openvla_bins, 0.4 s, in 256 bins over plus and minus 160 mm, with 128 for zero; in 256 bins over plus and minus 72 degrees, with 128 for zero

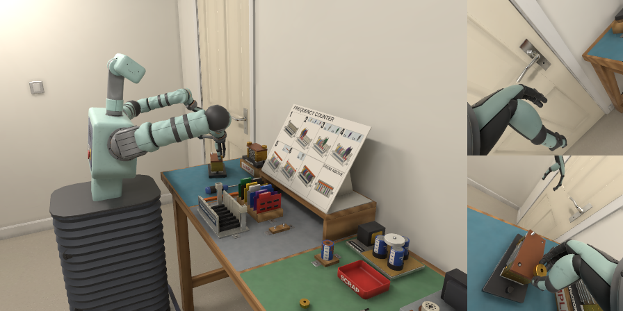R -61 4 1682, 3 94 33, 21 -33 92, 21, tips 13 23 105, 18 58 105, 3 55 106. L -175 -173 2042, 3 94 33, -91 16 -38, 66, tips 13 0 104, 18 -78 105, 3 -79 106. Base. Camera 658, -2 -94 -33

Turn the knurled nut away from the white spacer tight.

128 128 128 128 143 133 11 128 133 127 128 121 127 128 128 127 128 128 128 128 128 128 208 128 128 128 128 128 128 128 128 128 128 128 128
